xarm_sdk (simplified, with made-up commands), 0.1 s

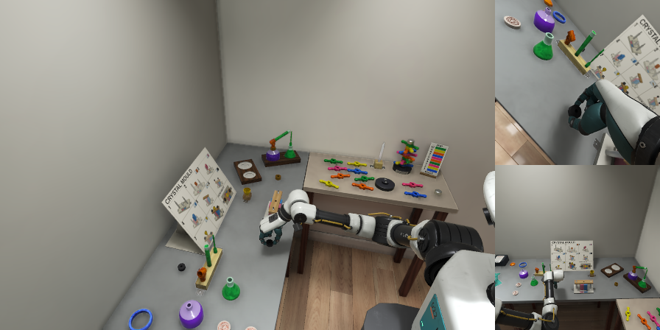R 469 -416 71, 0 1 -100, 95 30 0, 12, tips 15 28 124, 15 66 125, 7 44 68, -10 40 60, -21 40 54. Base. Camera 325 343 974, 24 -79 -56, -96 -27 -3
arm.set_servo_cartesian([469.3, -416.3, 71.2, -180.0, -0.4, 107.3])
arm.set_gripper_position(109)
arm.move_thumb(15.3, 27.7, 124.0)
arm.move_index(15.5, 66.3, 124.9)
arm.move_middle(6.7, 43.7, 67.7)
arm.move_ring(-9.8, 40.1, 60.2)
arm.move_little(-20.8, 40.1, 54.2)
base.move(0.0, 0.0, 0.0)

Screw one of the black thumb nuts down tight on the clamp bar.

arm.set_servo_cartesian([474.9, -468.5, 94.4, -180.0, -0.4, 107.6])
arm.set_gripper_position(0)
arm.move_thumb(16.1, 39.6, 120.3)
arm.move_index(17.4, 54.3, 121.2)
arm.move_middle(6.7, 43.7, 64.6)
arm.move_ring(-9.8, 41.1, 57.2)
arm.move_little(-20.8, 40.1, 52.2)
base.move(0.0, 0.1, 0.0)
